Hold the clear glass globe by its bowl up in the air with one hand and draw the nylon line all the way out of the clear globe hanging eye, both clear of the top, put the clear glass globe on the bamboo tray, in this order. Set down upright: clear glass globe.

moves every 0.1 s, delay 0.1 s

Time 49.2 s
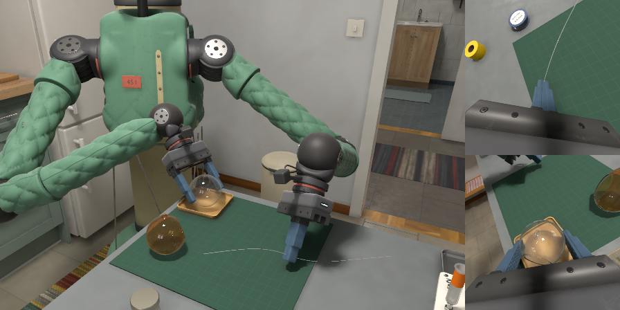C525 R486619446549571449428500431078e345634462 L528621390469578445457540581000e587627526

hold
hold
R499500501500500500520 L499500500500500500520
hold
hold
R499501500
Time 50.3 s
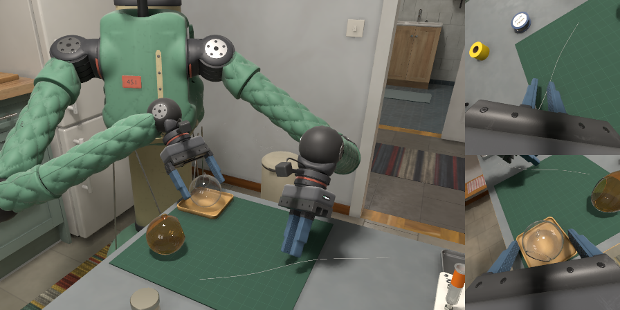C525 R485614448549571449428500431098e345633461 L529617392469578445457540581020e588626527

R489457511 L505456512
R489453510 L505452511e508482497
R491456508e510457478 L504454509e505484495
R493460506e505451476 L503458506
R494469503 L501468504
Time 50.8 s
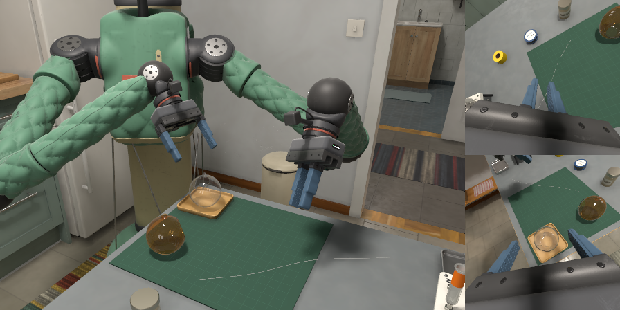C525 R480591453549570449428500431098e347620454 L532593397469578445457540581020e592617524

R496478503 L500478503
R498488501 L500488502
hold
R499501500
hold
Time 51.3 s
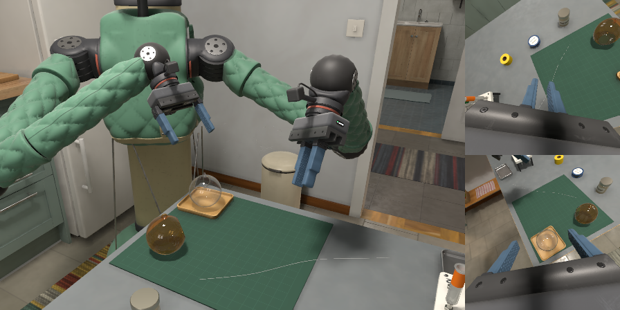C525 R479583454549571449428500431098e348610449 L533585398469578446457540581020e592612521

hold
hold
hold
hold
hold
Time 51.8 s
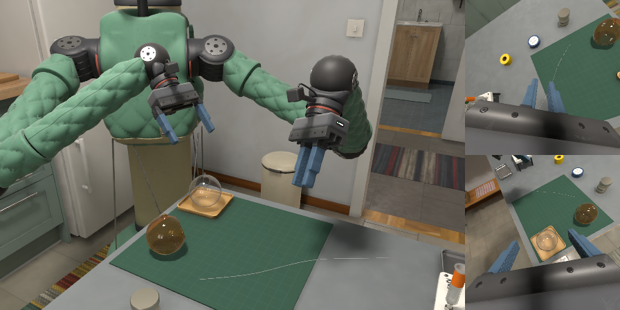C525 R479583454549571449428500431098e348610449 L533585398469578445457540581020e592612521

hold
hold
hold
hold
hold
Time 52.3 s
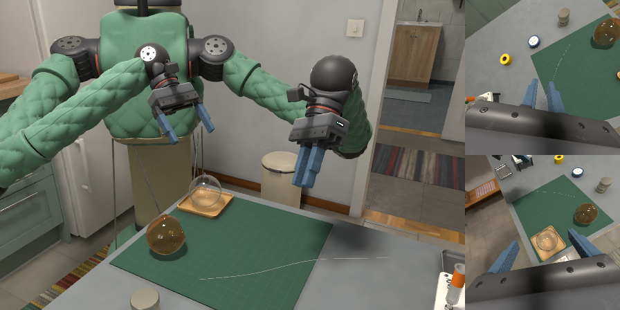C525 R479583454549571449428500431098e348610449 L533585398469578445457540581020e592612521

done
